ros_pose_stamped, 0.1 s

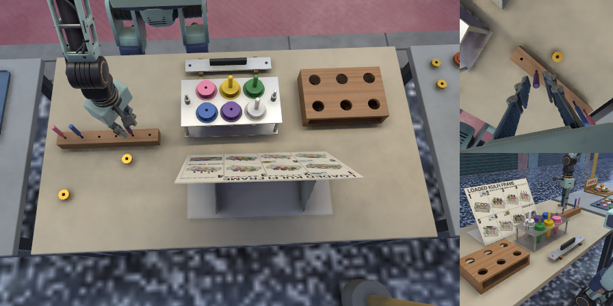R 466 -59 109, 0 0 -100, 83 -56 0, 31. Base. Camera 866 207 1022, -32 2 -95, 5 100 1
pose: {position: {x: 0.4662, y: -0.0593, z: 0.1093}, orientation: {x: -0.884, y: -0.467, z: -0.001, w: 0.001}}
gripper: {position: 0.0307}
base: {forward: 0.0000, left: 0.0000, turn_left: 0.000}

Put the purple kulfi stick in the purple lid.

pose: {position: {x: 0.4662, y: -0.0591, z: 0.1092}, orientation: {x: -0.884, y: -0.467, z: 0.001, w: -0.002}}
gripper: {position: 0.0067}
base: {forward: 0.0000, left: 0.0001, turn_left: 0.000}
